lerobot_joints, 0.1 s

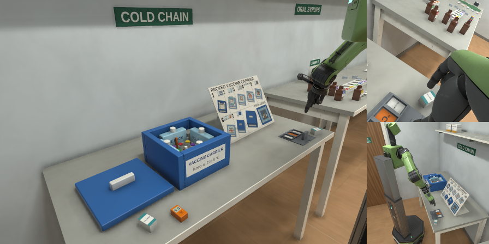R joints -64 60 119 -79 164, 104 -495 175, 17 -12 -98, -35 -94 6, 38, tips 15 10 124, 15 83 125, 6 44 74, -10 40 66. Torso joints 927. Base. Camera 277 670 548, 35 -85 -39, -93 -36 -4
{"j1.pos": -64.2, "j2.pos": 59.6, "j3.pos": 118.8, "j4.pos": -79.1, "j5.pos": 163.5, "grip.pos": 40, "thumb_x.pos": 15.2, "thumb_y.pos": 10.3, "thumb_z.pos": 124.2, "index_x.pos": 15.2, "index_y.pos": 83.0, "index_z.pos": 125.4, "middle_x.pos": 5.9, "middle_y.pos": 43.7, "middle_z.pos": 74.4, "ring_x.pos": -9.9, "ring_y.pos": 40.0, "ring_z.pos": 66.1, "t1.pos": 926.8, "forward.pos": 0.0, "left.pos": 0.0, "turn_left.pos": 0.0}

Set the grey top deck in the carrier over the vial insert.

{"j1.pos": -64.0, "j2.pos": 59.5, "j3.pos": 118.7, "j4.pos": -79.1, "j5.pos": 163.3, "grip.pos": 39, "thumb_x.pos": 15.2, "thumb_y.pos": 10.4, "thumb_z.pos": 124.2, "index_x.pos": 15.2, "index_y.pos": 83.2, "index_z.pos": 125.4, "middle_x.pos": 5.7, "middle_y.pos": 43.8, "middle_z.pos": 74.2, "ring_x.pos": -9.9, "ring_y.pos": 40.0, "ring_z.pos": 66.2, "t1.pos": 926.8, "forward.pos": 0.0, "left.pos": 0.0, "turn_left.pos": -2.1}
